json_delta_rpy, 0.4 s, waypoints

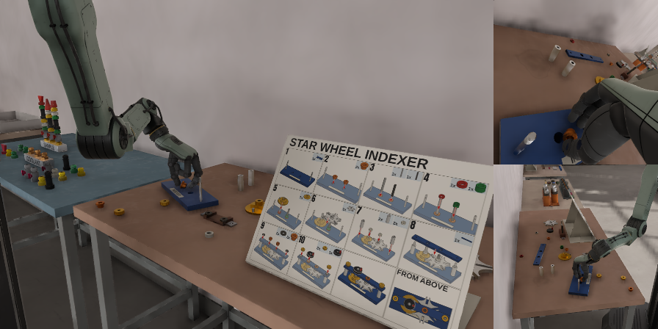R 430 345 43, 0 0 -100, 70 -71 0, 31, tips 19 31 149, 31 81 150, 8 81 150, -13 48 79. Base. Camera 7 -821 442, 47 84 -27, 87 -49 -1

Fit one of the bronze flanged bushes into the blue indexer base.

{"arm": {"position": {"x": 2.3, "y": -4.1, "z": 6.3}, "grip": 0.26, "thumb": {"thumb_x": 0.2, "thumb_y": 0.1, "thumb_z": 0.0}, "index": {"index_x": 0.0, "index_y": 0.1, "index_z": 0.0}, "middle": {"middle_x": -0.2, "middle_y": 0.2, "middle_z": 0.0}, "ring": {"ring_x": 0.0, "ring_y": 0.0, "ring_z": 0.1}}}
